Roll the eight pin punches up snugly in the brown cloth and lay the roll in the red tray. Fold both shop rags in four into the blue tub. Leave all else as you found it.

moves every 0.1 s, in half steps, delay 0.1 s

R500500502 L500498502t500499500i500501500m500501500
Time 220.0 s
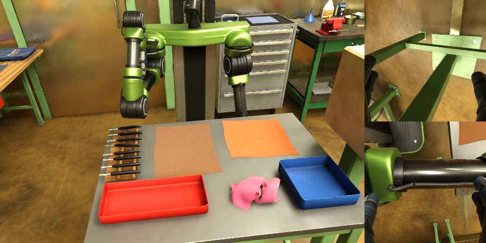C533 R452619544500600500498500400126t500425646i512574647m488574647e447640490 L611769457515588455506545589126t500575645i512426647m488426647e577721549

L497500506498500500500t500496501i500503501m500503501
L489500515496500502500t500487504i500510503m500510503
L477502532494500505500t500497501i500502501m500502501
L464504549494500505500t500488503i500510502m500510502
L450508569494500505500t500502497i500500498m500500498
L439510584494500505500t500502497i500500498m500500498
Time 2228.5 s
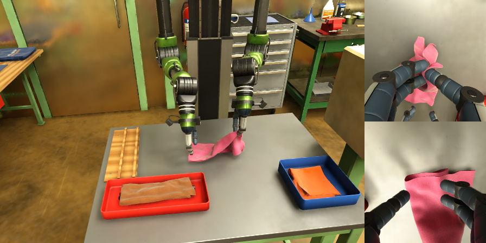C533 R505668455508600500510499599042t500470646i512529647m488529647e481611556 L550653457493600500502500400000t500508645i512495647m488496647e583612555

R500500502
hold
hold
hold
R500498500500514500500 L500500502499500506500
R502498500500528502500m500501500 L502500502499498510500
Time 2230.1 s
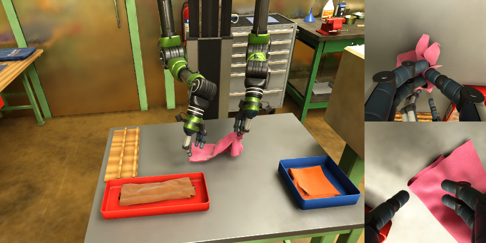C533 R508668452502600501561498579044t500469646i512530647m488530647e486609547 L551654457471596498505500400000t500508645i512496647m488496646e586612559

R509498493500544502500 L502502502498498518500
R509498493500544502500t500499500i500501500 L504502502498498518500
R509498493500544502500 L502502502498498518500
R506498495502546500500 L502500502499496516500
R506500495502546500500 L500500502499498512500
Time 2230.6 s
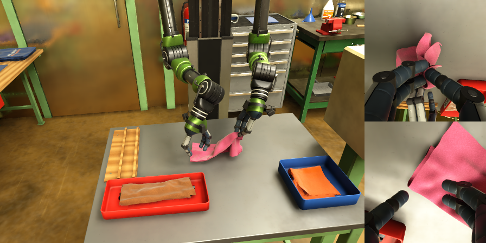C533 R510668450501600500582499557046t500468646i512531647m488531647e490607541 L552654457460591497507500400000t500508645i512496647m488496646e587612561

R504502498500544500500
R504506498500544502500
R504510498500544500500
R504514498500544500500
R502516498500544500500 L500498502
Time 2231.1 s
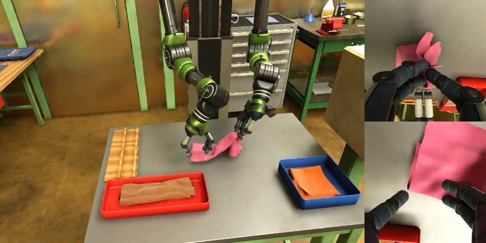C533 R511670449502600500596498529046t500468646i512531647m488531647e493604534 L552654457456590496507500400000t500508645i512496647m488496646e587612562

R500516500500544500500
R500514500500542500500
R500514502500532500500
R500512502500520500500
R500512502500510500500
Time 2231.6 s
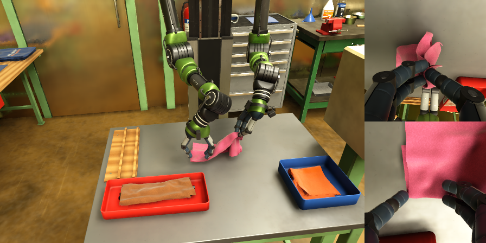C533 R511673449502600500600498502046t500468646i512531647m488531647e495601528 L552654457456590496507500400000t500508645i512496647m488496646e587612562

R498512502
R500510502500504500500
R498510502500504500500
R500510502
R500510500
